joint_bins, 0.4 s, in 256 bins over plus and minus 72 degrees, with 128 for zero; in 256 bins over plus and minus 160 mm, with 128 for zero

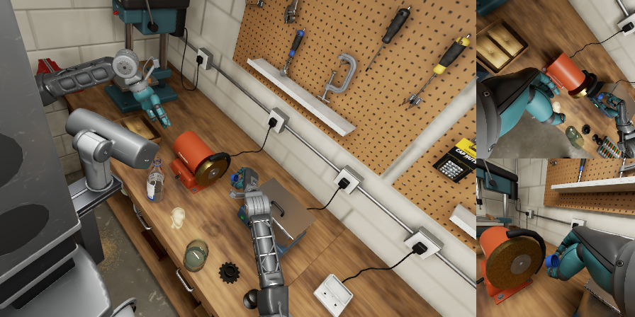R joints 73 49 -66 100 68 -34 42, 652 -89 191, 23 58 -78, 87 23 43, 14, tips 15 26 124, 15 66 125, 6 45 63, -10 42 56. L joints 114 56 -84 93 117 -86 106, 533 186 354, -10 -86 -50, -53 -38 76, 46, tips 15 -17 124, 24 -77 126, 6 -77 125, -10 -40 66. Torso joints 628. Base. Camera -29 -335 1002, 67 26 -70, 56 -79 24

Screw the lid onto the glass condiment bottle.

109 138 140 143 118 150 152 0 128 128 128 128 128 128 128 128 128 128 128 128 125 125 128 131 127 134 133 122 128 128 128 128 128 128 128 128 128 128 128 128 129 128 128 128
